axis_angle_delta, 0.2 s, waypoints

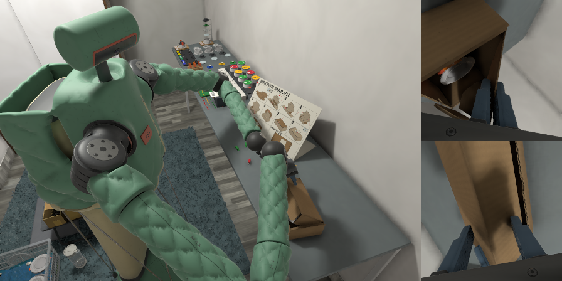R 677 -42 140, 36 6 -93, -92 -14 -37, 52. L 701 11 125, 64 -62 -46, 63 8 77, 6. Base. Camera 424 -737 989, -5 76 -65, 100 2 -5

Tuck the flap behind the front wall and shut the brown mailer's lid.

right position: 0.2 0.0 -0.2; rotation: 0.61 -0.79 -0.06 0.4; gripper: 5.2
left position: -0.1 -0.1 0.1; rotation: -0.99 -0.01 -0.14 0.9; gripper: 0.0
base: 0.0 0.0 0.0
